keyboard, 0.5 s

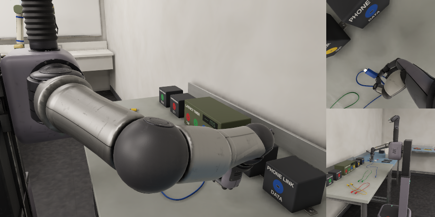R 141 392 608, -38 34 86, 11 94 -32, 0, tips 14 30 91, 16 44 92, 5 37 53, -9 36 47. Base. Camera 1292, 0 33 94, 100 1 0

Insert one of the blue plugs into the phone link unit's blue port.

> d56 f22 s29 i9 e13 j4 thumb 1 4 -3 index 1 -4 -3
